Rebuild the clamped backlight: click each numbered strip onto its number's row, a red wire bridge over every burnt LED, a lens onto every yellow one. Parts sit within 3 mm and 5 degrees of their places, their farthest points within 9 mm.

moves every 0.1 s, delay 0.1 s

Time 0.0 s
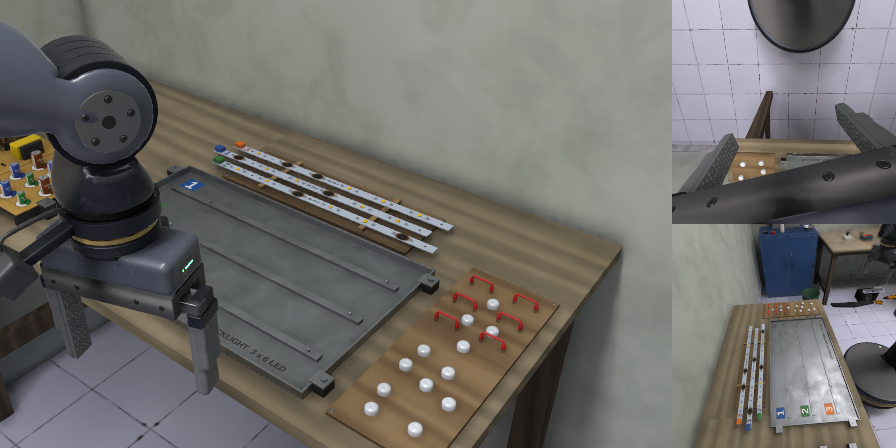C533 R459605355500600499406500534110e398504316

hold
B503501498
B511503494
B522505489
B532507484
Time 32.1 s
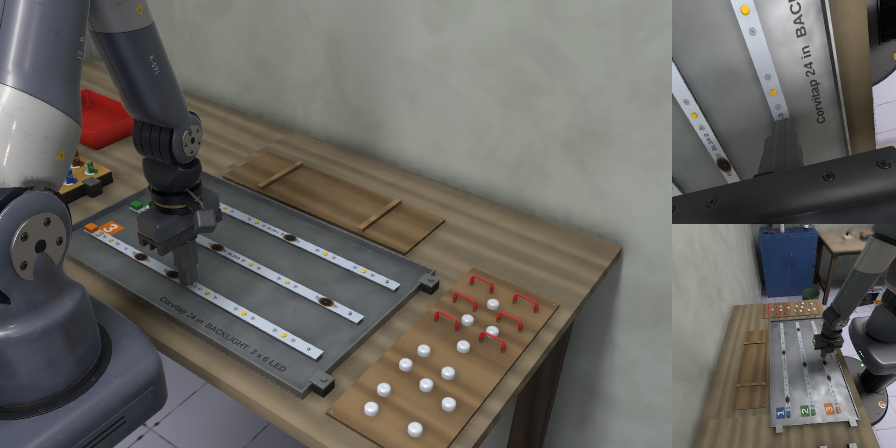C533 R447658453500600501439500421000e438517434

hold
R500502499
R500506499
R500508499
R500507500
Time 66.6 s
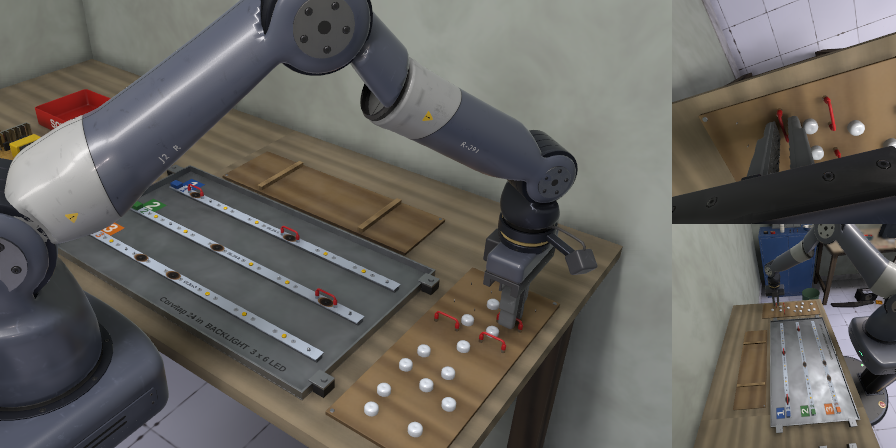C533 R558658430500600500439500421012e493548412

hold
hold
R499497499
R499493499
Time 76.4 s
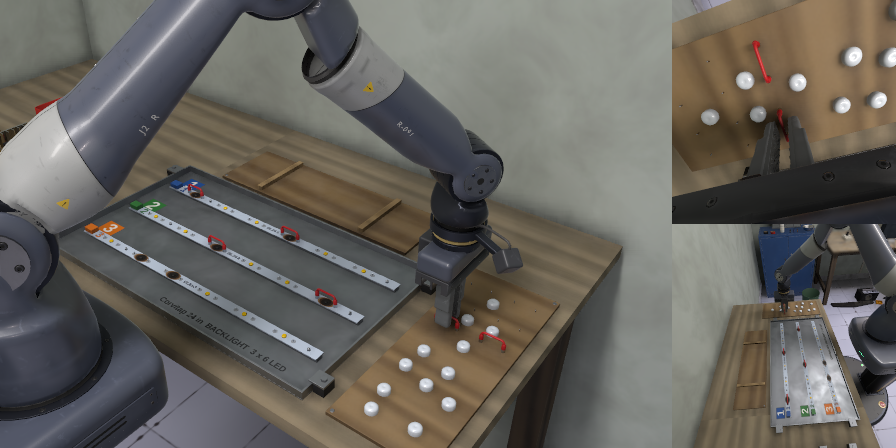C533 R537658431500600500439500421012e483536413

R499500499500500499487
hold
R499499500500500500500
hold
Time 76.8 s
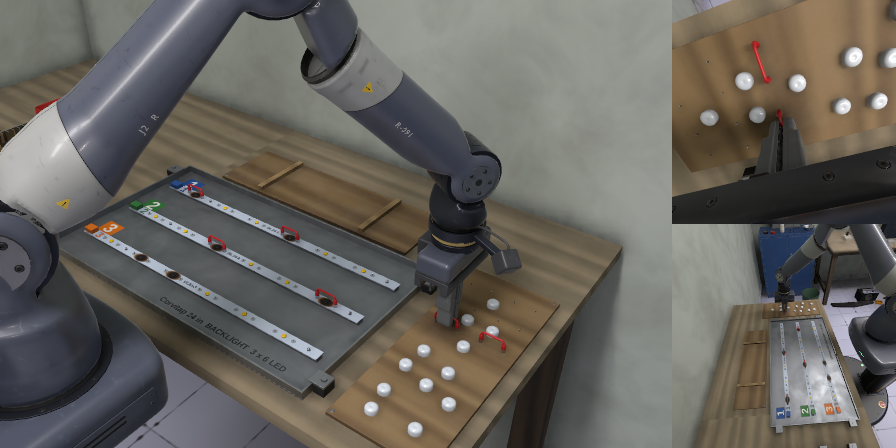C533 R537658431500600500439500421002e483536413

hold
R499495499
R498490500
R492483502
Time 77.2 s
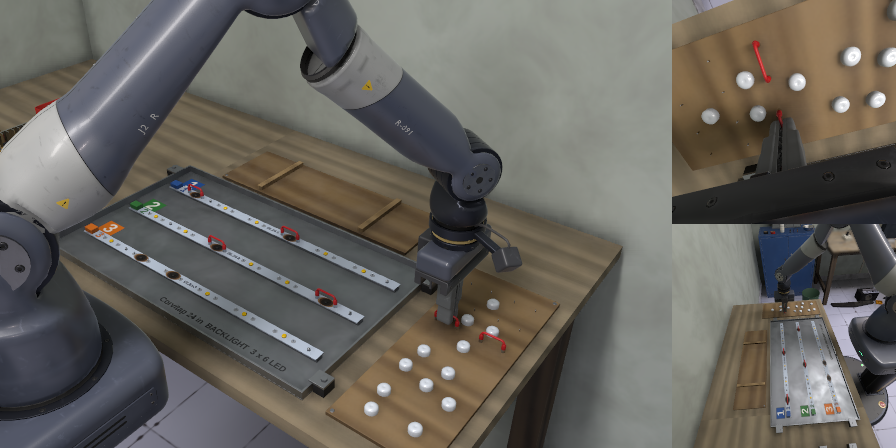C533 R537657431500600500439500421001e483535413

R484479504
R470483507
R457491511
R451496513
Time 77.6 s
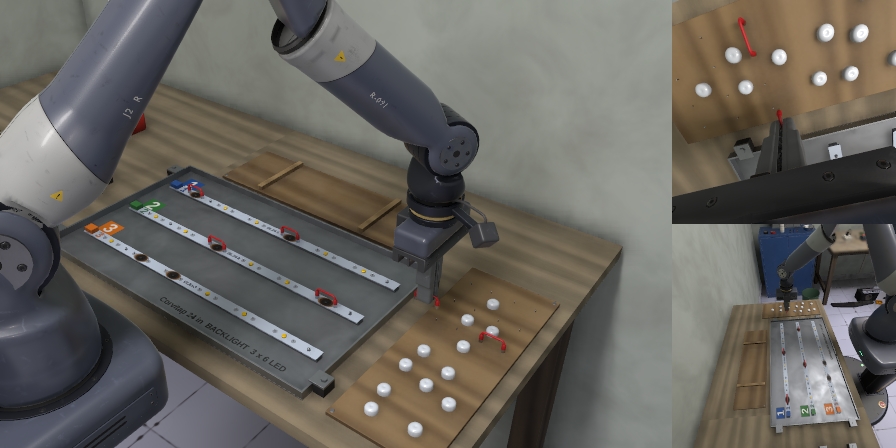C533 R528650433501600500439500421001e476528413

R451498513
R451500513
R451500513
R451500513
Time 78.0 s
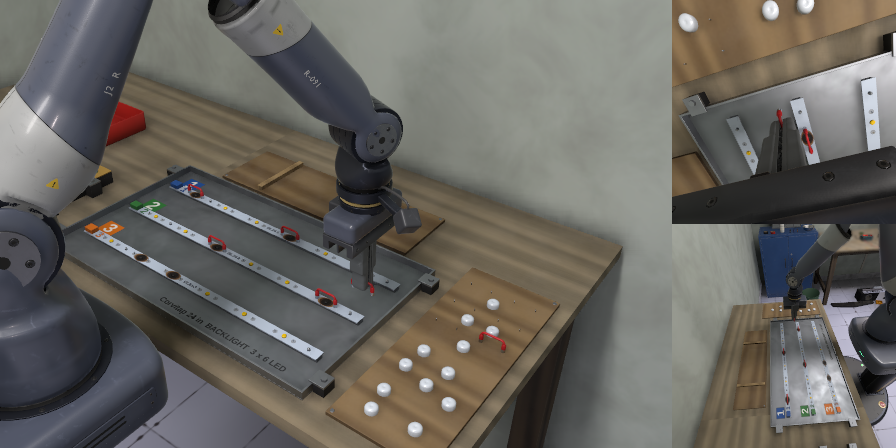C533 R506650439501600500439500421001e465521416

R451500512
R451500512
R451499513
R451499513501500501500
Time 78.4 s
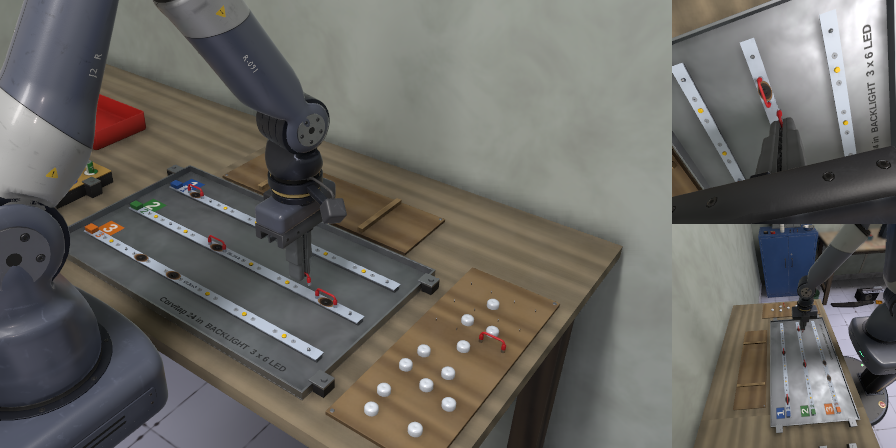C533 R485650445501600500439500421001e454516420

R451500512
R451500513
R452500513
R452500513
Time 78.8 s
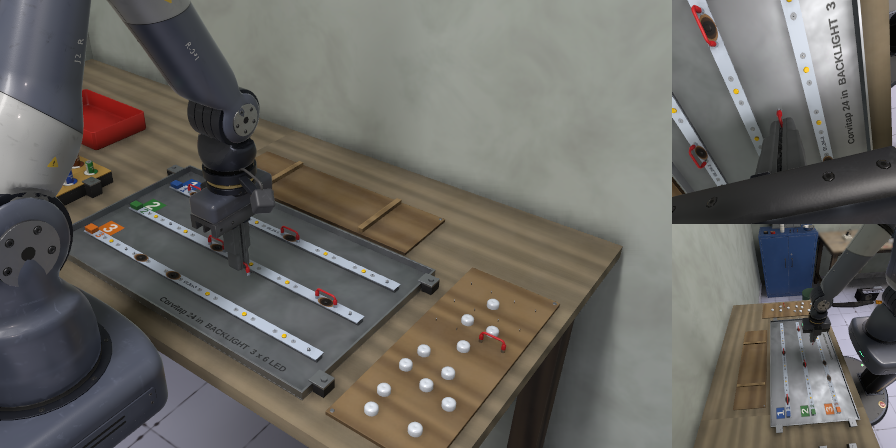C533 R466649451501600500439501421001e443513423

R452501513
R458504511
R467508509
R479511506
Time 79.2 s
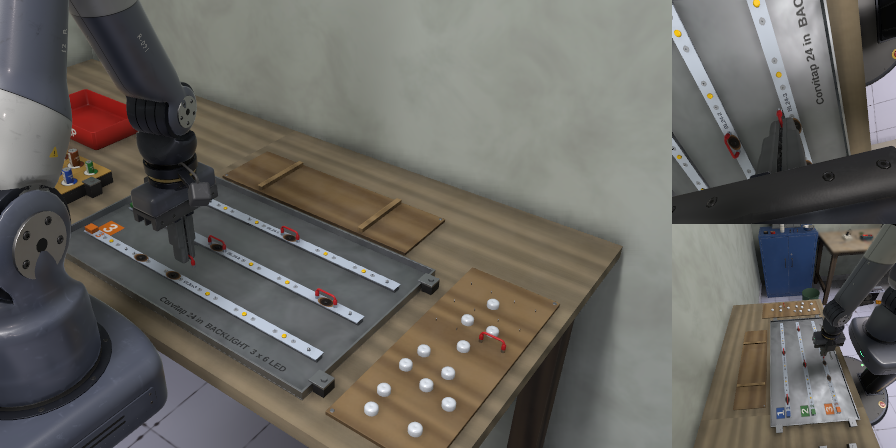C533 R444651457501600500439501421001e433513427

R490511503
R497507501
hold
hold
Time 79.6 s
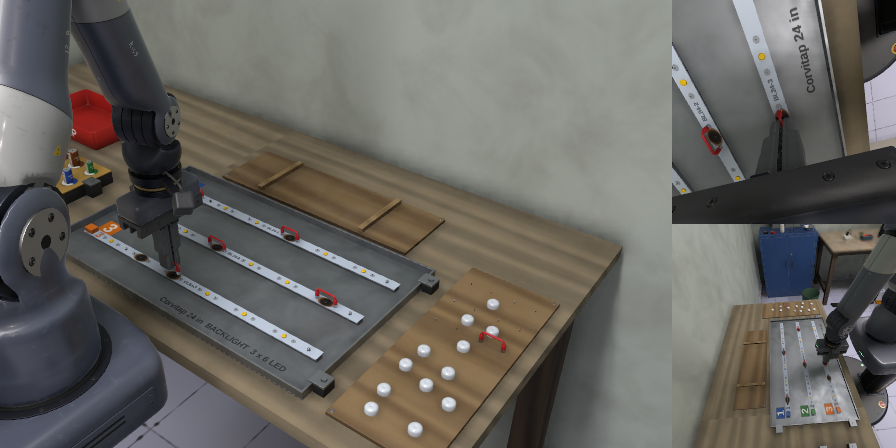C533 R440655458500600500439501421001e431515433

hold
hold
hold
R502499499
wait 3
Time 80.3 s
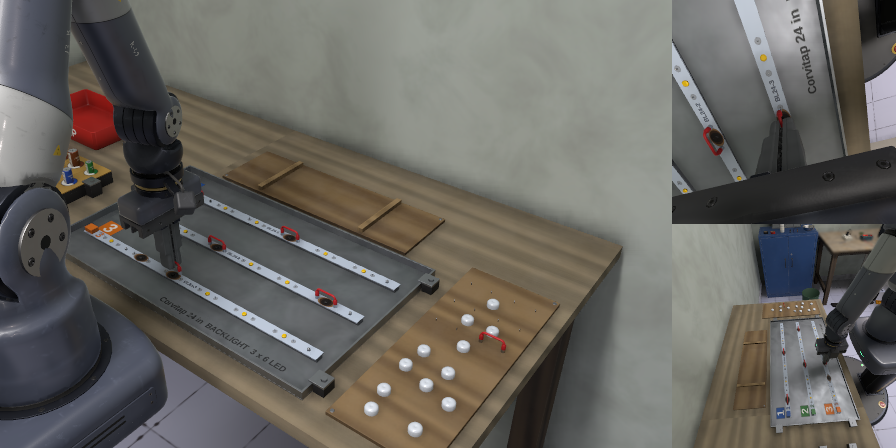C533 R440654458500600501439501421001e431515433

R500502500
R500503499
R500504499
R500505499
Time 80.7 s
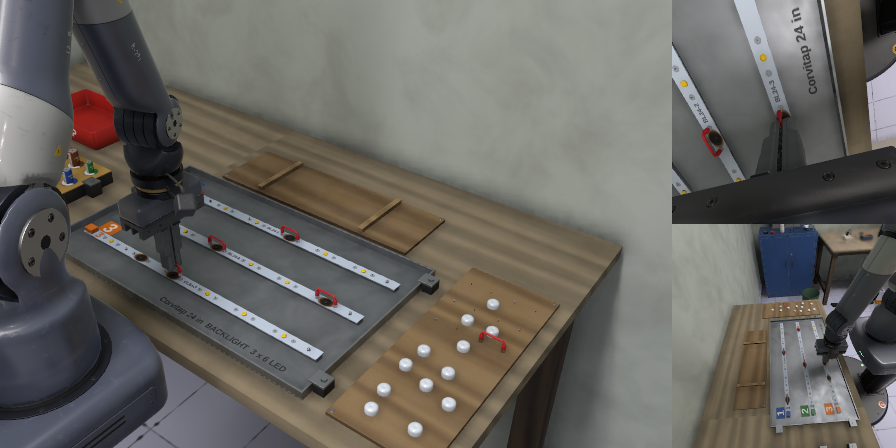C533 R440655458500600501439501421001e432515434

R500506500
R500506500
R500505499
hold
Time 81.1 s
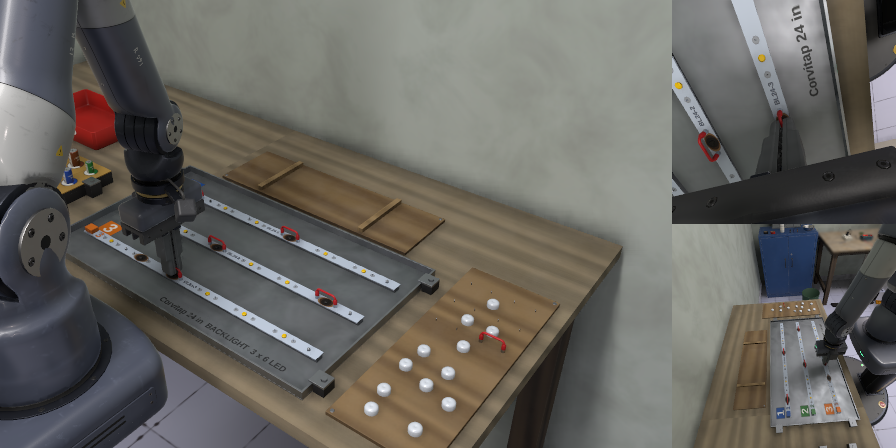C533 R440657458500600500439501421001e432517436

R500502499
R500499499
hold
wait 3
R500498499500500500511
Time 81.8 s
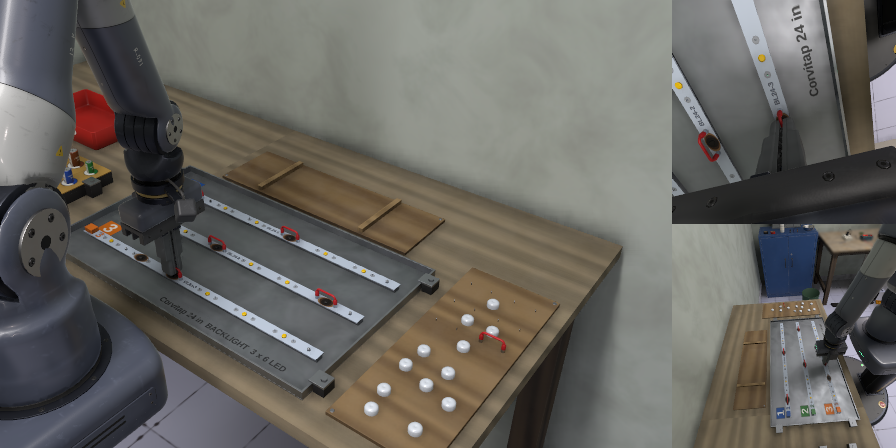C533 R440657458501600501439501421001e432517436

hold
hold
hold
R501498500
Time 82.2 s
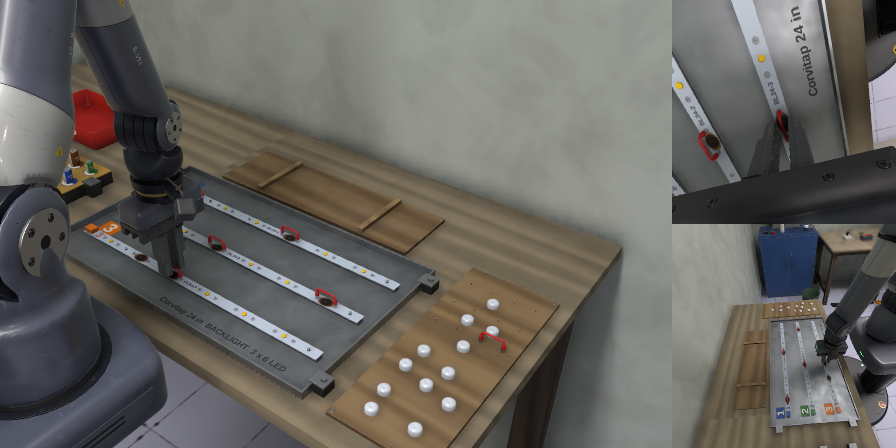C533 R440657458501600500439501421012e432516435

R501494500
R507490497
R517489493
R529492490
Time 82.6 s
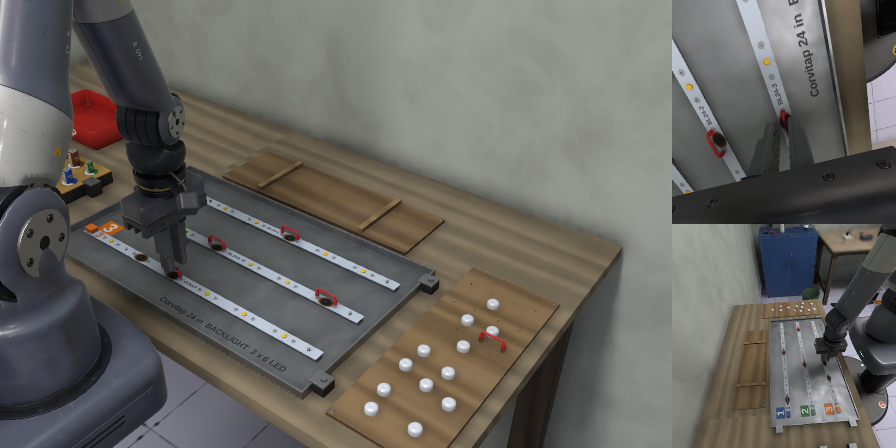C533 R441655458501600501439501421012e432515433

R540496486
R547498484
R549499483
R549500483
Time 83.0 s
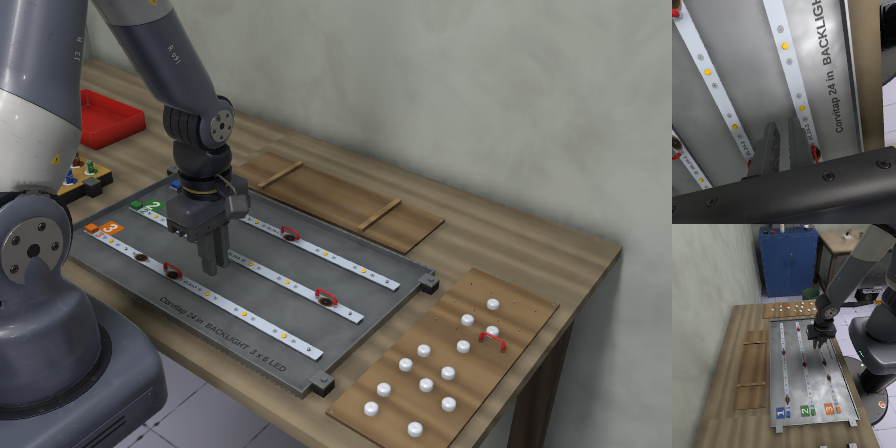C533 R460652451500600501439501421012e441514427

R548500483
R548500483
R548500484
R549500484
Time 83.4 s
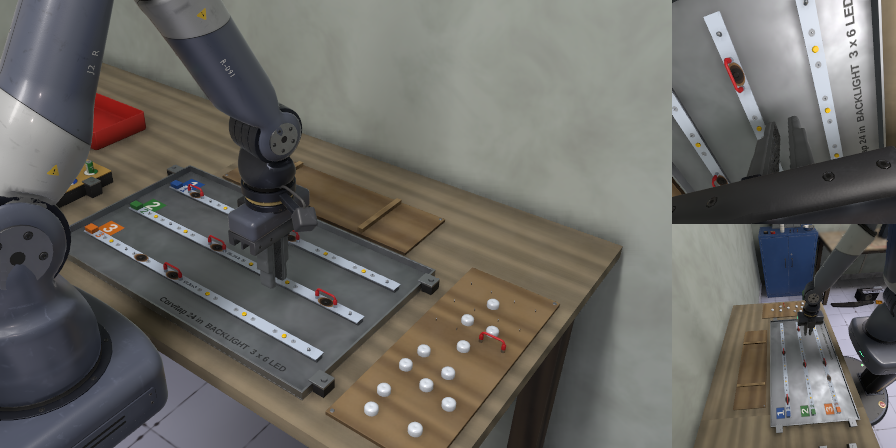C533 R481652444500600501439501421012e452516421

R548499484
R549500483
R548500484
R548500484
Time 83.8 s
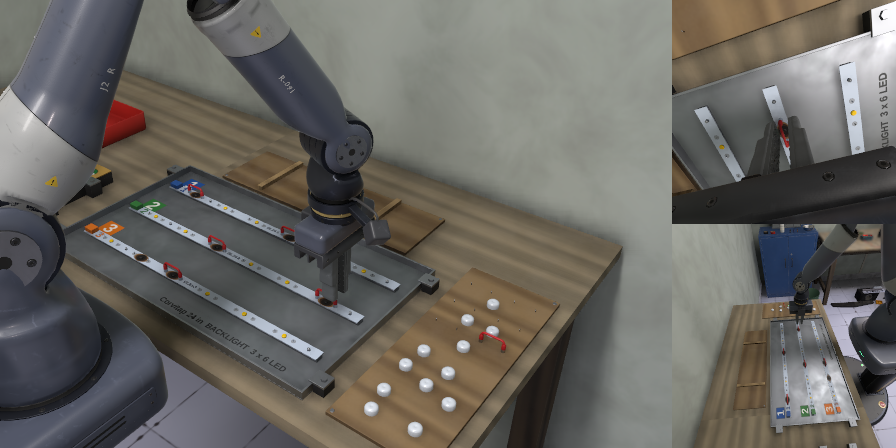C533 R500652438500600501439500421012e463520416

R548499483
R547499483
R547499484
R548500484
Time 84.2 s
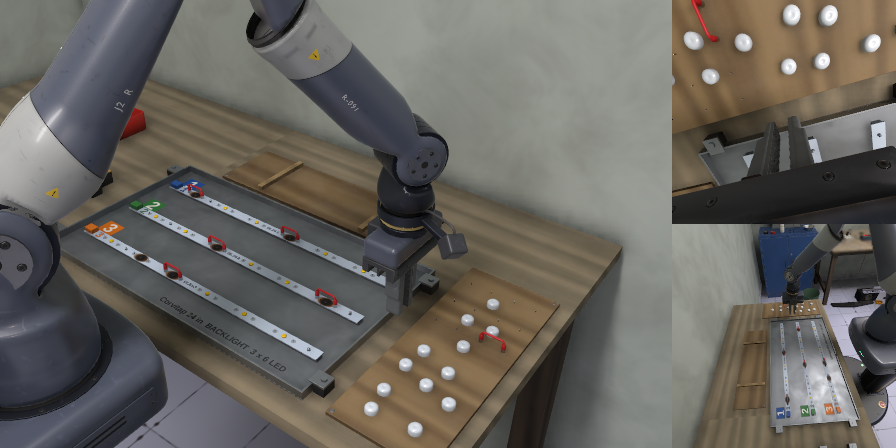C533 R521652430500600501439500421012e473525412

R548500484
R545500485
R539501487
R529503490
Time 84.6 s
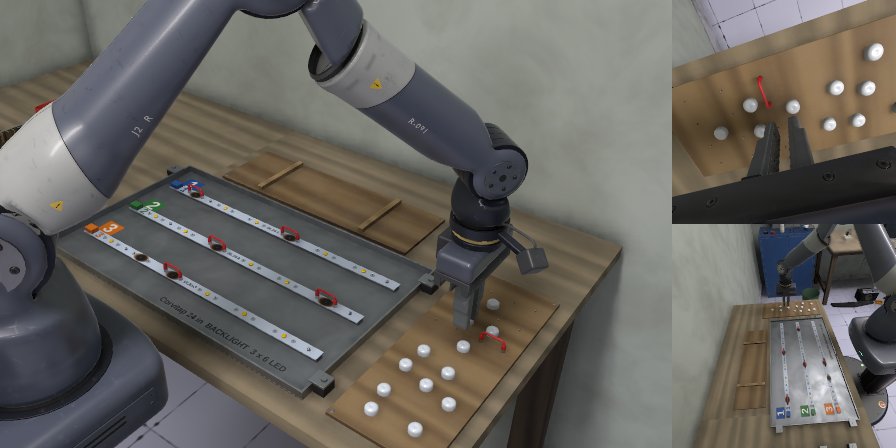C533 R544652422499600501439500421012e483534408

R518504493
R509504496
hold
hold
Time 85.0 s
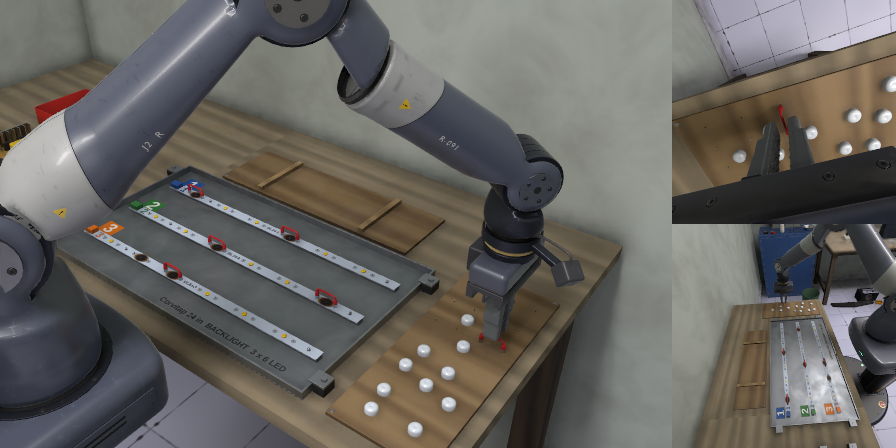C533 R551654420500600501439500421012e488539406

hold
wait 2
R498499501
hold
hold
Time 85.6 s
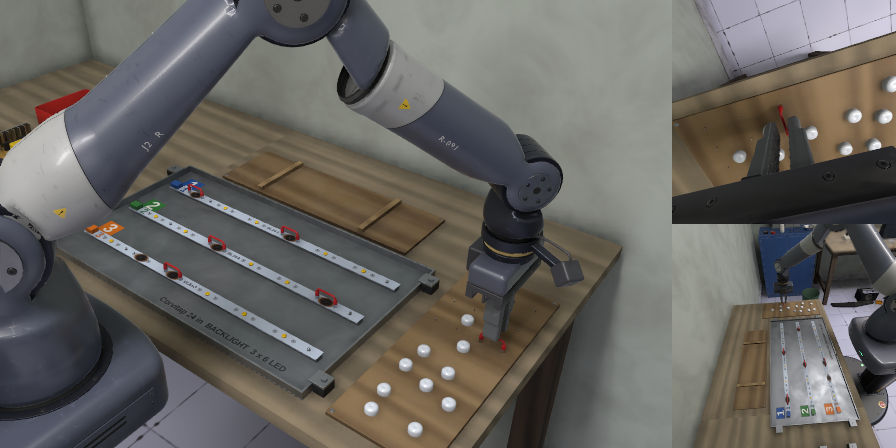C533 R551654420500600501439500421012e488539406

R499499499
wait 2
R499503500
R499506500
R500507500
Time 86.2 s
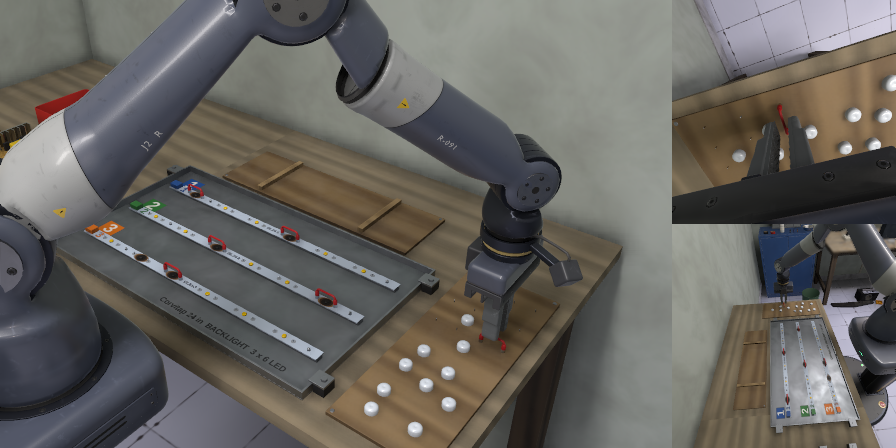C533 R550654420500600501439500421012e488539406

R500507500
R499505499
R499503499
hold
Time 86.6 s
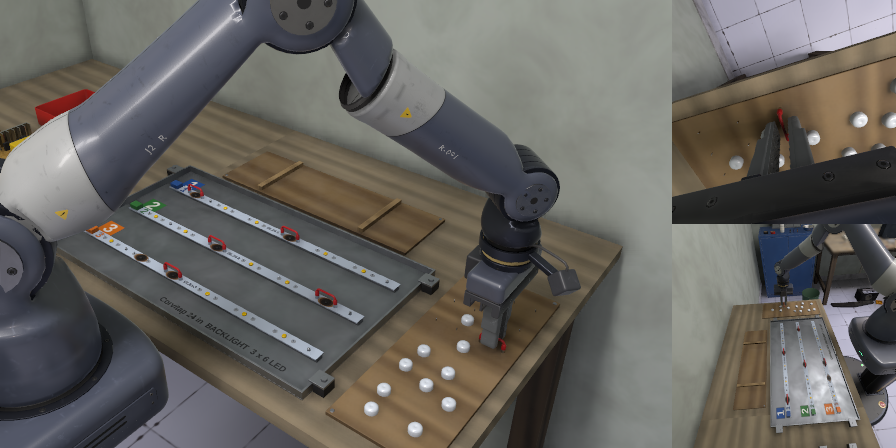C533 R550658420500600501439500421012e489541407

hold
R499499500499500499487
hold
hold
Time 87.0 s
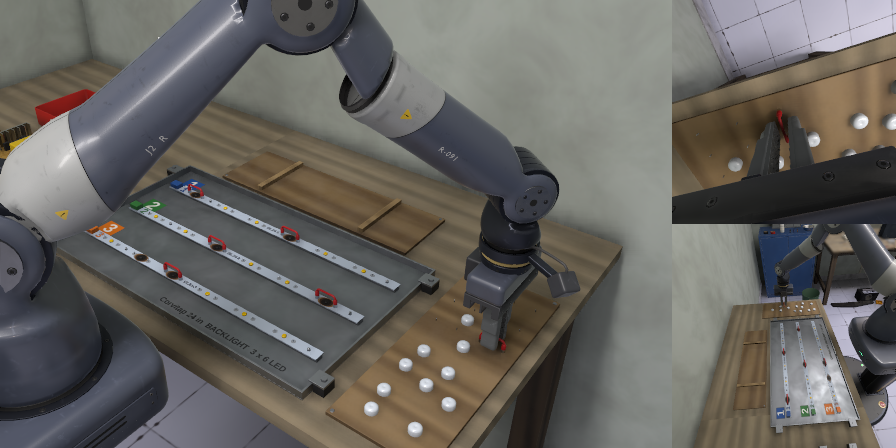C533 R550658420500600500439500421009e489541407

hold
R499498500
R499495500
R498490500
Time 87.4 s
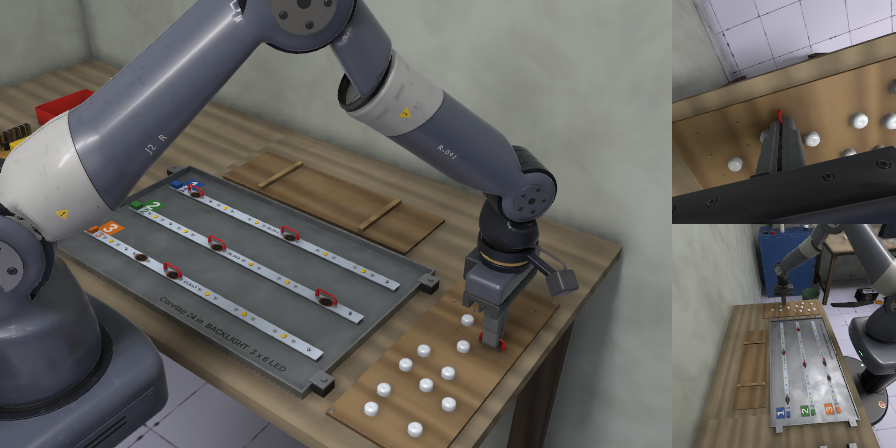C533 R550658420501600500439500421001e489541407

R492484502
R484479506
R469483512
R455490517500500501500
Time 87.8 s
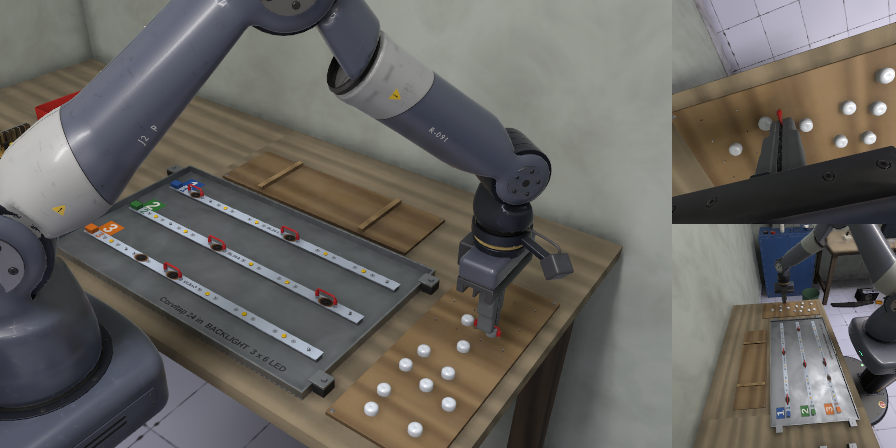C533 R547652421501600500439500421001e485536407

R448496519
R448499519
R448500519
R448500520
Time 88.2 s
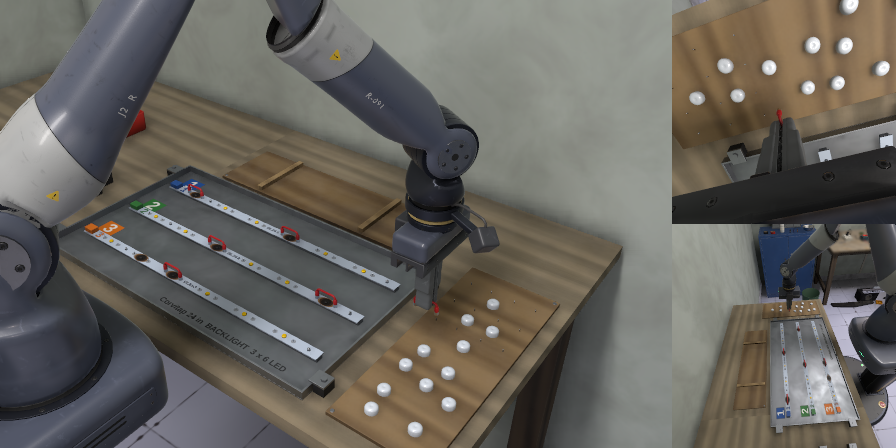C533 R529649428500600500439500421001e474526411

R448499519
R447499519
R447500520
R449500520
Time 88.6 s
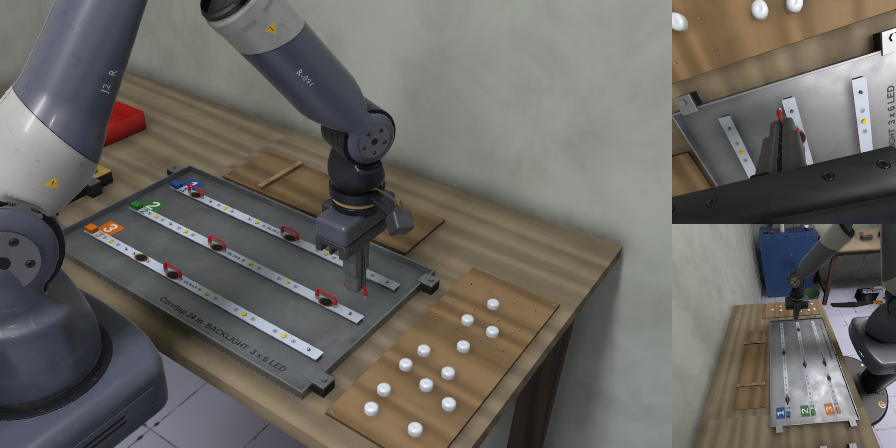C533 R504649438501600499439500421001e462519416

R448500519
R448500519
R448500519501500501500
R448499520
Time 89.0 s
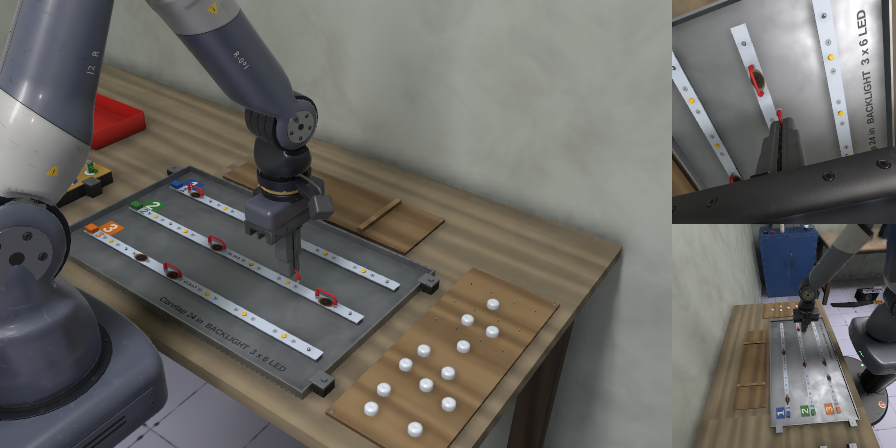C533 R481649447501600499439500421001e451516421

R449499520
R448500519
R448500520
R449500521
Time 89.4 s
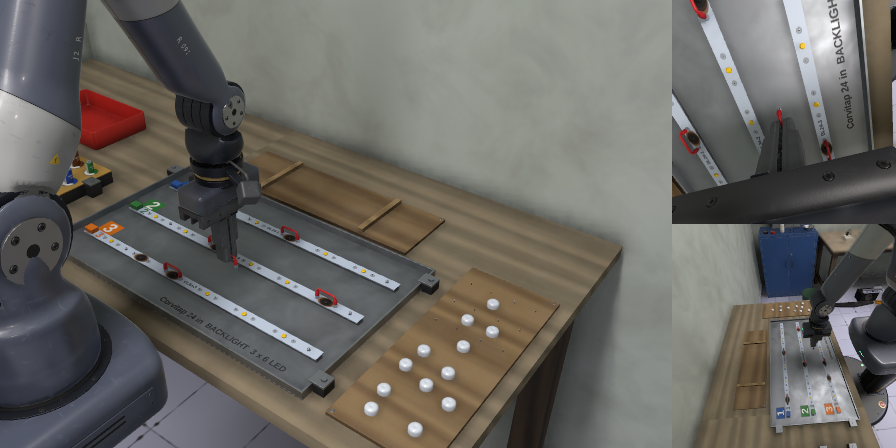C533 R458649456501600500439500421001e439513426

R448500520
R449501519
R456504517
R467508513
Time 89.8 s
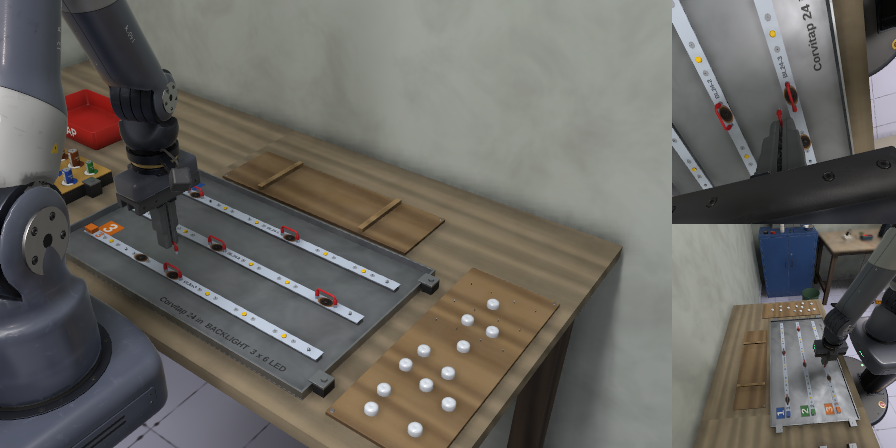C533 R439650464501600500439501421001e427513431

R480511508
R491511504
R497506502
R500502500500501501500
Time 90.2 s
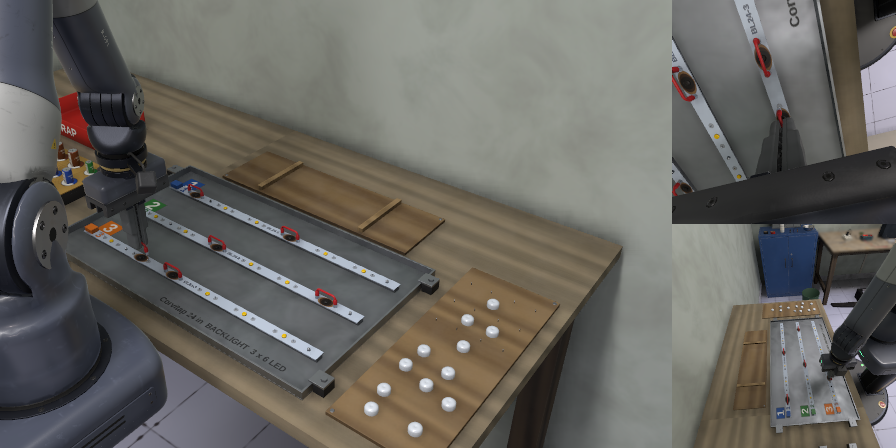C533 R426654469501600500439500421001e422516438

hold
hold
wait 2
R502499499
hold
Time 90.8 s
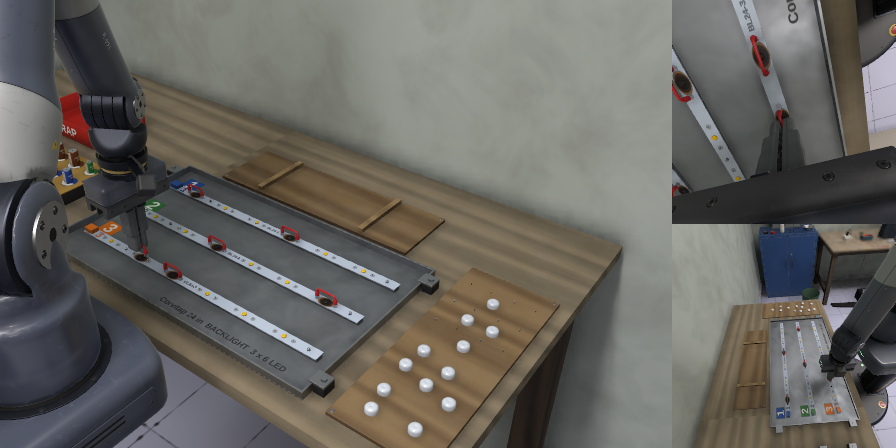C533 R426655469500600500438500421001e422517438

R501500499
hold
hold
hold
R500501499500499500500
